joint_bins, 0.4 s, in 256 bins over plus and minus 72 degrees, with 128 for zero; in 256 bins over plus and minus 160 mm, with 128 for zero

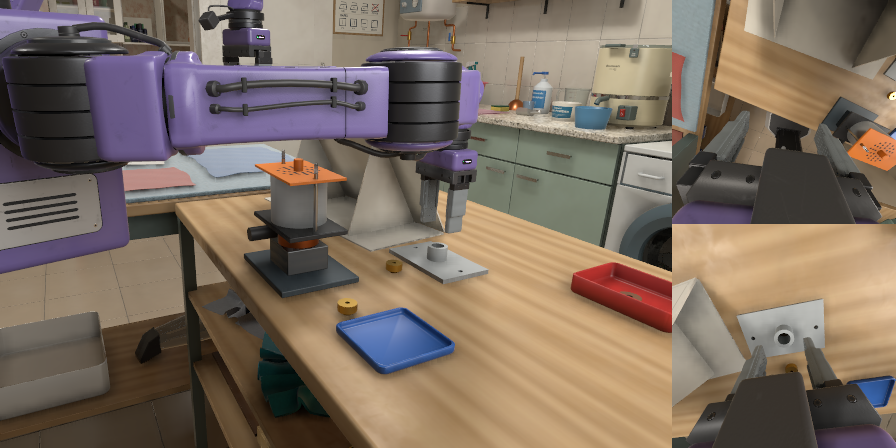R joints 92 37 87 71 -54 -108 82, 614 -241 78, 0 0 -100, -25 -97 0, 54. L joints 155 19 34 95 -4 -89 62, 490 145 259, 0 0 -100, 0 -100 0, 94. Torso joints 673. Base. Camera -65 -711 328, 65 70 -31, 74 -68 2

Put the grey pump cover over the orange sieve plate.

122 127 125 127 120 139 122 148 128 128 128 128 128 128 128 255 128 128 128 128
